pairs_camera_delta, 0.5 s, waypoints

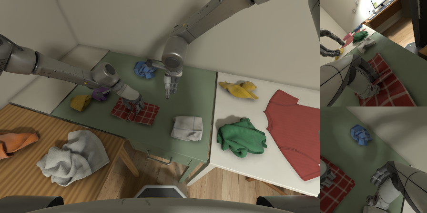R 38 -63 657, -8 83 55, 21 -53 82, 36, tips 14 24 134, 25 77 136, 6 76 136, -11 77 131. L -138 16 731, 0 60 80, -96 -22 17, 18, tips 16 -33 135, 25 -67 136, 6 -67 135, -11 -62 131. Base. Head 0 53. Camera 1395, 0 -59 -80

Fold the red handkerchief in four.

R: position x=+0 y=+0 z=+0 grip=-1 thumb thumb_x=+0 thumb_y=+0 thumb_z=+0 index index_x=+0 index_y=+1 index_z=-1 middle middle_x=+0 middle_y=+0 middle_z=+0 ring ring_x=+0 ring_y=+1 ring_z=+1 | L: position x=-1 y=+2 z=+2 rotation rx=+0.0 ry=-0.1 rz=+0.1 grip=-18 thumb thumb_x=+2 thumb_y=-10 thumb_z=-1 index index_x=-1 index_y=+11 index_z=-1 middle middle_x=+0 middle_y=+9 middle_z=+0 ring ring_x=+0 ring_y=+11 ring_z=+0 | base forward=+0 left=+0 turn_left=+0.0 | head pan=+0.1 tilt=+0.1
